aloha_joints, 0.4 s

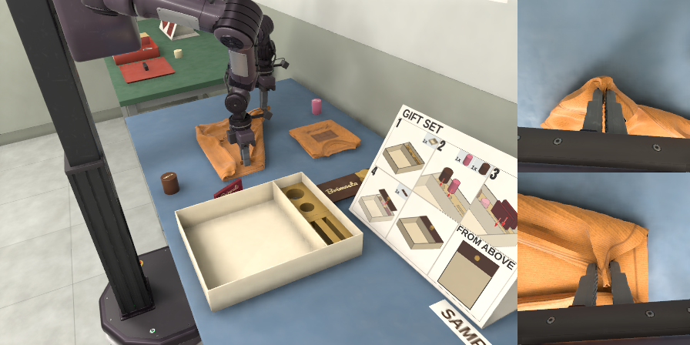R joints 72 34 -125 97 -46 -20 -29, 359 -169 18, 0 0 -100, -4 -100 0, 15. L joints 80 4 -126 54 -57 16 -34, 530 79 73, -10 0 -100, 0 -100 0, 3. Torso joints 902. Base. Camera 23 -1278 706, 27 80 -54, 92 -38 -9
[1.392, 0.074, -2.198, 0.938, -0.989, 0.286, -0.592, 0.03, 1.260, 0.598, -2.184, 1.687, -0.805, -0.343, -0.498, 0.14, 0.902, 0.000, 0.000, 0.000]

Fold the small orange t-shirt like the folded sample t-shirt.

[1.392, 0.074, -2.199, 0.939, -0.989, 0.286, -0.593, 0.00, 1.259, 0.597, -2.183, 1.684, -0.804, -0.339, -0.500, 0.03, 0.902, 0.000, 0.000, 0.000]
